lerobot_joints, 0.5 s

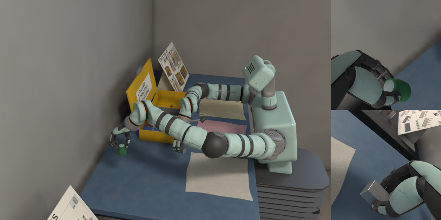R joints 102 23 -62 91 100 -79 43, 471 157 110, 0 -2 -100, 35 94 -1, 20, tips 13 21 104, 18 53 105, 4 53 106. L joints 116 70 -86 69 112 -79 53, 691 327 212, 0 0 -100, -100 -8 0, 21, tips 13 -19 105, 18 -53 105, 4 -53 106. Torso joints 157. Base. Camera 353 1289 946, 14 -86 -49, -98 -17 2
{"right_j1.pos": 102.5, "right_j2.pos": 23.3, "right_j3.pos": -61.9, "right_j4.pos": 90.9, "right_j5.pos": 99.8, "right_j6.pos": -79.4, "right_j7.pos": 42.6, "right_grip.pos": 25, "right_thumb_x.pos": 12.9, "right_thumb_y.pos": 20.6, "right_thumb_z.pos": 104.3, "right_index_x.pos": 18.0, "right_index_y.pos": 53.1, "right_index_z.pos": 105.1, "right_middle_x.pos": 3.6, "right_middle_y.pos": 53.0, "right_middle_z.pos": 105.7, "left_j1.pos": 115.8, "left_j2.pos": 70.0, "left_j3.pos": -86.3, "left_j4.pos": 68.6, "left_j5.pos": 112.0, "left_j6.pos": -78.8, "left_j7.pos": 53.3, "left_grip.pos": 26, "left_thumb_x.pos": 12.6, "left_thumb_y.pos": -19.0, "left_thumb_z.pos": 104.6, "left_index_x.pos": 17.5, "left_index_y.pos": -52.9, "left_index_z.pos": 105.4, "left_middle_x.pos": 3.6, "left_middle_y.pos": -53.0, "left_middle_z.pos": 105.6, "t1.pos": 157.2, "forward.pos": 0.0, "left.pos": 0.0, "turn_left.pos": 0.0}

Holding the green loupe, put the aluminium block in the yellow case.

{"right_j1.pos": 96.8, "right_j2.pos": 41.1, "right_j3.pos": -56.4, "right_j4.pos": 101.4, "right_j5.pos": 112.7, "right_j6.pos": -83.7, "right_j7.pos": 30.5, "right_grip.pos": 6, "right_thumb_x.pos": 13.8, "right_thumb_y.pos": 36.6, "right_thumb_z.pos": 99.8, "right_index_x.pos": 17.5, "right_index_y.pos": 43.4, "right_index_z.pos": 102.1, "right_middle_x.pos": 3.8, "right_middle_y.pos": 46.7, "right_middle_z.pos": 103.3, "left_j1.pos": 115.7, "left_j2.pos": 70.1, "left_j3.pos": -86.3, "left_j4.pos": 68.6, "left_j5.pos": 112.0, "left_j6.pos": -78.8, "left_j7.pos": 53.3, "left_grip.pos": 8, "left_thumb_x.pos": 14.0, "left_thumb_y.pos": -34.0, "left_thumb_z.pos": 100.8, "left_index_x.pos": 16.9, "left_index_y.pos": -43.2, "left_index_z.pos": 102.4, "left_middle_x.pos": 3.3, "left_middle_y.pos": -47.7, "left_middle_z.pos": 103.5, "t1.pos": 157.2, "forward.pos": 0.0, "left.pos": 0.2, "turn_left.pos": 0.0}
